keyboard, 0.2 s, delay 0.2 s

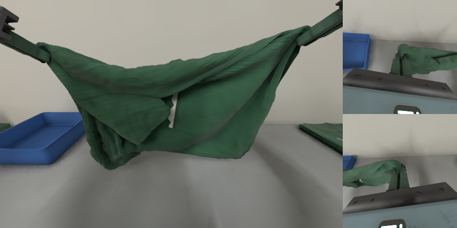R 303 -24 338, -19 58 79, 97 0 23, 4. L -302 10 334, 20 57 80, 97 0 -24, 4. Base. Head 0 26. Camera 438, 0 43 90, 100 0 0

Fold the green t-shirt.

R> r10 s22 k2 l1 x1 L> s21 k2 z2
